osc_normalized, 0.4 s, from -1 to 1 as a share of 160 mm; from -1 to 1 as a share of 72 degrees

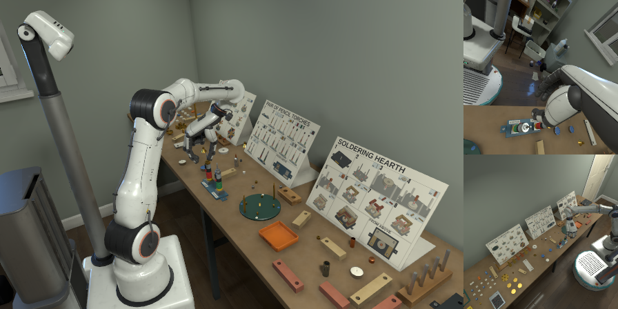R 351 408 203, 1 1 -100, -96 26 0, 32, tips 21 40 176, 34 93 178, 9 93 178, -14 57 94, -30 56 84. Base. Camera 153 -734 827, 24 85 -48, 95 -30 -7

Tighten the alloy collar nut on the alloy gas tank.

[0.143, 0.021, 0.002, 0.000, 0.000, 0.000, 0.52, 0.000, 0.000, 0.000, 0.000, 0.000, 0.000, 0.000, 0.000, 0.000, 0.000, 0.000, 0.000, 0.000, 0.000, 0.000, 0.000, 0.000, 0.000]
